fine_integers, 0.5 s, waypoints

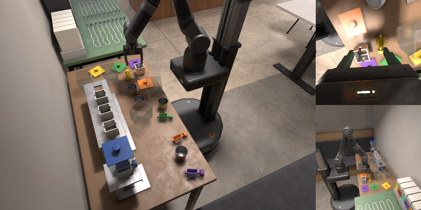R 405 -154 134, 1 0 -100, 97 -24 0, 83. Base. Camera 652 853 912, -24 -61 -76, -92 39 -1
40468,-15445,13411,24697,19408,94,8252,0,0,0

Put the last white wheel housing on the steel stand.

36426,-19312,10647,23403,20953,52,8252,-11,17,-2
